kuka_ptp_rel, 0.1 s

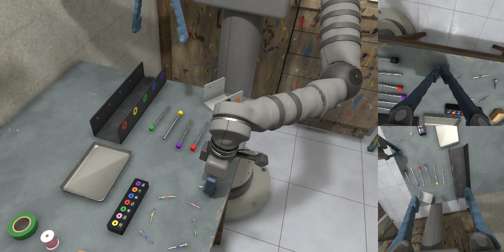R joints 95 37 -77 122 -123 126 -139, 399 -116 312, 0 0 -100, 2 -100 0, 124. L joints 49 21 -52 75 90 -112 170, 594 121 13, 1 -13 -99, 100 8 0, 0. Camera 1042 263 686, -66 -30 -69, -42 91 0

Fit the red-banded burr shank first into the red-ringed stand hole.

L: PTP_REL {A1 -0.14, A2 0.54, A3 0.15, A4 0.25, A5 0.19, A6 0.03, A7 -0.32}
L: GRIP(0.4)
